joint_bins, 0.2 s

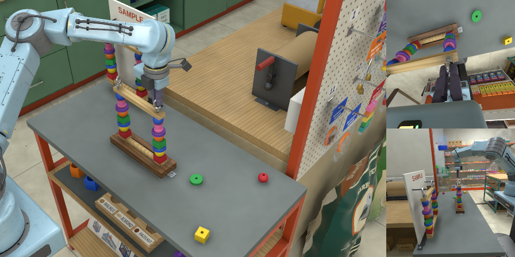R joints -38 64 -93 98 29 108 88, 561 -68 270, 0 0 -100, -4 -100 0, 5. Torso joints 578. Camera -66 -765 963, 57 51 -65, 68 -73 2

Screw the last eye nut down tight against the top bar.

129 139 117 129 128 145 171 0 128
